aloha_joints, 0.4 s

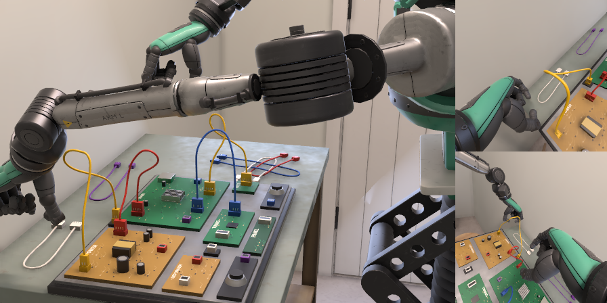R joints 133 13 -119 102 84 -31 71, 485 139 239, 0 24 -97, 84 53 13, 32, tips 15 14 124, 15 78 125, 6 44 74, -10 40 66, -21 39 59. L joints 98 61 -106 69 123 -44 -22, 611 357 101, -8 -22 -97, -94 35 0, 14, tips 17 -25 106, 17 -67 108, 6 -43 74, -10 -41 66, -21 -39 60. Torso joints 247. Base. Camera 111 1153 514, 25 -91 -32, -97 -26 0
[1.711, 1.061, -1.844, 1.206, 2.141, -0.775, -0.389, 0.15, 0.017, -0.025, 0.106, 0.017, -0.067, 0.108, 0.006, -0.043, 0.074, -0.010, -0.041, 0.066, -0.021, -0.039, 0.060, 2.325, 0.225, -2.086, 1.772, 1.471, -0.533, 1.237, 0.34, 0.015, 0.014, 0.124, 0.015, 0.078, 0.125, 0.006, 0.044, 0.074, -0.010, 0.040, 0.066, -0.021, 0.039, 0.059, 0.247, 0.000, 0.000, 0.000]

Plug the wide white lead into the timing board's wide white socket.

[1.529, 0.828, -1.741, 0.888, 2.306, -0.855, -0.713, 0.08, 0.017, -0.027, 0.105, 0.019, -0.058, 0.106, 0.006, -0.043, 0.073, -0.010, -0.041, 0.066, -0.021, -0.040, 0.059, 2.426, 0.262, -2.116, 1.981, 1.295, -0.705, 1.910, 0.33, 0.015, 0.015, 0.124, 0.015, 0.079, 0.125, 0.007, 0.044, 0.074, -0.010, 0.040, 0.067, -0.021, 0.039, 0.060, 0.247, 0.000, 0.000, 0.000]
